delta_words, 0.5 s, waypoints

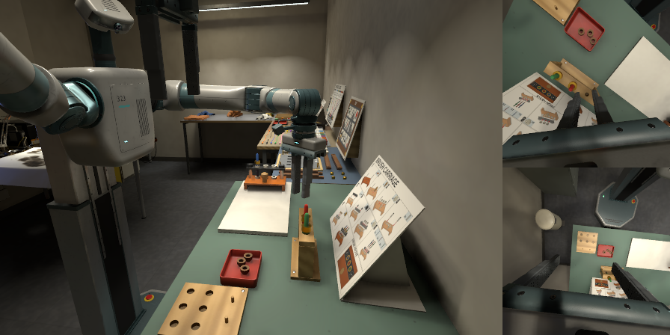R -132 17 521, 0 100 0, 20 0 98, 128. L 139 323 770, -1 100 1, -58 -1 81, 29. Base. Camera 528, -1 30 95, 100 3 0

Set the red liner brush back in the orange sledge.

R right 0 tipaway 0 L right 9 down 1 near 42 tipnear 1 B500500500
